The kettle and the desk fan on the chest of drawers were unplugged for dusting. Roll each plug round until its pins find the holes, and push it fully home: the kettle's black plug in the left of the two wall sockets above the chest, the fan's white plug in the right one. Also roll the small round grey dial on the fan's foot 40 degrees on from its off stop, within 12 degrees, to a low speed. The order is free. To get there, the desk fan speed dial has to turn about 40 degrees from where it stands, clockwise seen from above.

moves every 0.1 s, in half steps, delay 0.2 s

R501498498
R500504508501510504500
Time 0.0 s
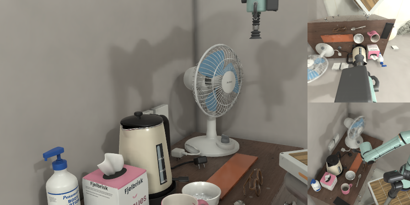C512 R548503419499600502461502408040e631409404

R501512525503526510500
R503522543507540517500
R502534556509550522500
R500540556507550523500
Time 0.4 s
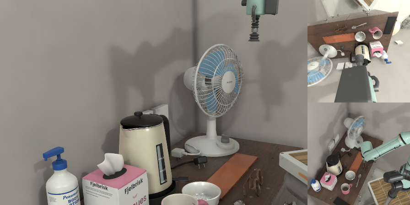C512 R549505423495600504449501414040e631408403

R500540548504542522500e425498404
R501538544506538519500
R497542547506540519500
R497550551504542522500
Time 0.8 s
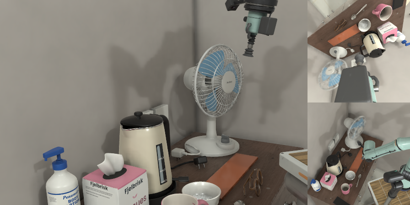C512 R549514435481597513422493437040e621408388

R497556553504544522500
R498558555503548524500
R497560559501550525500
R498554557501548525500
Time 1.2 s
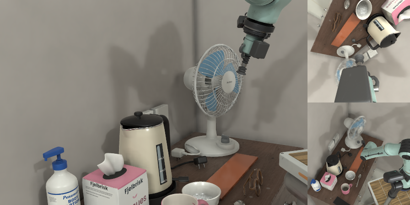C512 R548526446472593524408481465040e601412381

R502544548499540523500
R504538541498536520500
R506536540498534520500
R506534534498530521500
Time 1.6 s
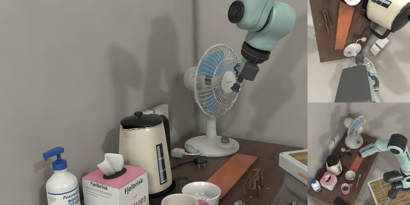C512 R548538458466587535407464498040e589416395

R510532533499528523500e514516588
R511532530499528525500e506520575
R514538531498530528500e505530586
R519546534500534534500e509542606
